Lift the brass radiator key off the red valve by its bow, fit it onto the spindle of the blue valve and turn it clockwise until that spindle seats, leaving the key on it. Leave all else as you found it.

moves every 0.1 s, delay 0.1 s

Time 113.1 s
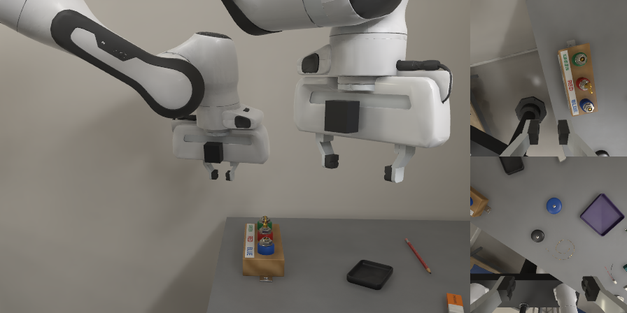C511 R543530376500600500562500421080e468462283 L499554464504598518597501474022e383472422

L540528492504488498500
L537529494504488499500
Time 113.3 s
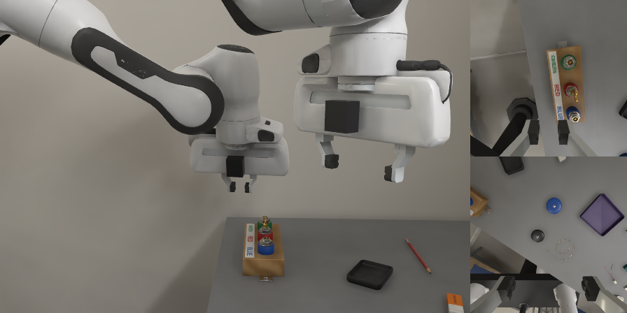C511 R543530376500600500562500421080e468462283 L509560461503598521599500484022e392479423

L529524496504491499500
L519518498503494499500
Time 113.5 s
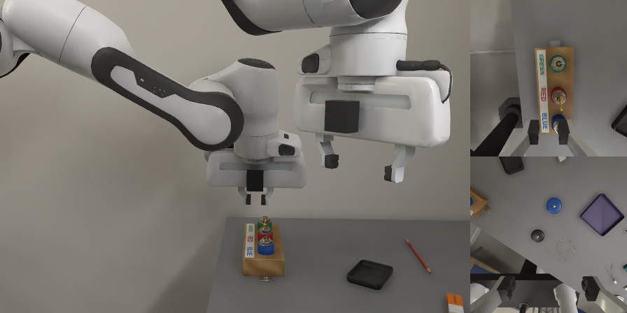C511 R543530377500600500562500421080e468462283 L516567460501597523600501493022e400487422

L509508501502497499500
L504503501
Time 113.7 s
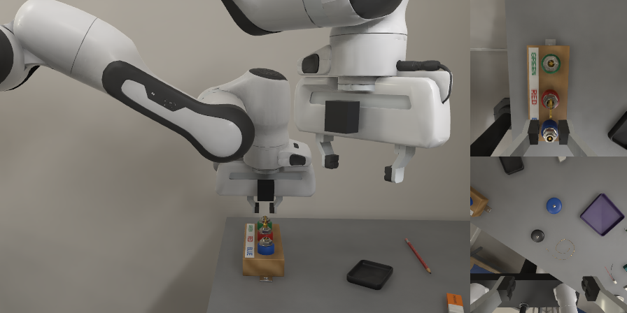C511 R543530377500600500562500421080e468462283 L520570459501597525600500497022e404492422

hold
hold
